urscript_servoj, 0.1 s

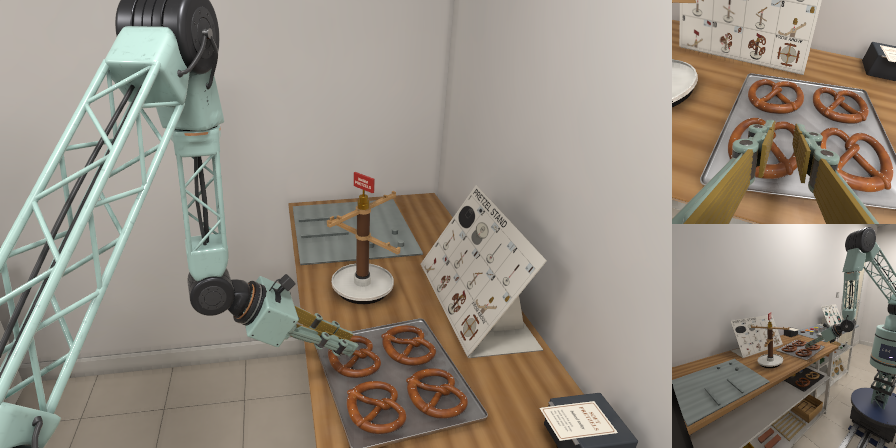R joints 22 50 135 -123 56 6, 556 -463 88, 11 -79 -60, -99 -13 0, 29. Torso joints 155. Base. Camera -326 -339 862, 88 -11 -47, -13 -99 -2
servoj([0.3786, 0.8778, 2.3610, -2.1419, 0.9788, 0.1007])
rq_move(213)
set_torso([0.155])
set_base([0.000, 0.000, 0.0000])

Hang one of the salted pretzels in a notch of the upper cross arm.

servoj([0.3778, 0.8785, 2.3565, -2.1346, 0.9750, 0.0936])
set_base([-0.028, 0.000, 0.0003])
